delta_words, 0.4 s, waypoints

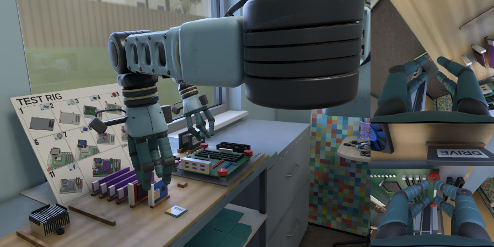R 53 256 966, 31 93 -21, 55 0 84, 4, tips 19 -11 130, 19 9 130, -19 10 130, -19 -11 130. L -69 208 511, 7 100 1, -40 1 92, 18, tips 18 17 131, 19 -17 131, -19 -17 131, -19 17 131. Base. Camera 342, -1 22 98, 100 5 0

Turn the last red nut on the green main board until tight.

R right 1 up 2 away 8 ccw 43 open 7t500497502i500504502m500504502r500497502 L right 0t500500500i500499501m500500500r500500500 B500500500
